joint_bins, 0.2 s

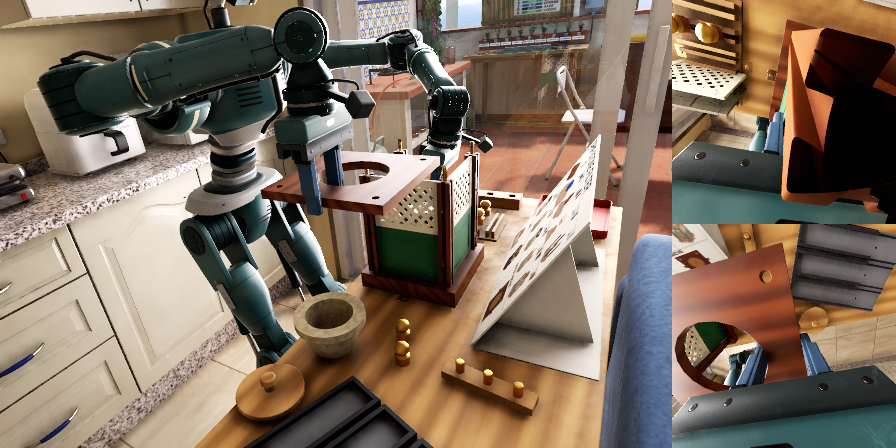R joints 100 57 -91 87 -85 98 -149, 500 -342 315, 0 0 -100, -1 -100 0, 44. L joints 90 15 -109 70 -75 80 -129, 502 73 153, -19 1 -98, -1 -100 0, 5. Torso joints 441. Base. Camera 826 -792 536, -52 74 -43, 85 52 -12

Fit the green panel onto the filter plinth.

128 128 128 128 128 128 128 79 122 126 126 123 125 124 127 0 128 128 128 128
